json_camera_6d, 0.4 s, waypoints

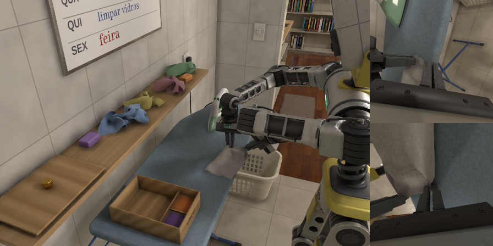R 199 95 1340, 9 88 47, -92 -11 37, 7. L 276 104 1320, -53 39 75, 68 72 11, 2. Base. Camera 1653, -2 -87 -50
{"right": {"position": [0.199, 0.095, 1.340], "rotation": [-0.378, 0.469, -0.799, -0.922, -0.108, 0.372], "gripper": 0.007}, "left": {"position": [0.276, 0.104, 1.320], "rotation": [0.500, -0.573, 0.649, 0.682, 0.723, 0.113], "gripper": 0.002}, "base": [0.000, 0.000, 0.000]}

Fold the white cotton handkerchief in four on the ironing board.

{"right": {"position": [0.199, 0.084, 1.336], "rotation": [-0.358, 0.473, -0.805, -0.929, -0.097, 0.357], "gripper": 0.004}, "left": {"position": [0.281, 0.097, 1.321], "rotation": [0.487, -0.587, 0.647, 0.693, 0.711, 0.123], "gripper": 0.004}, "base": [0.000, 0.000, 0.000]}
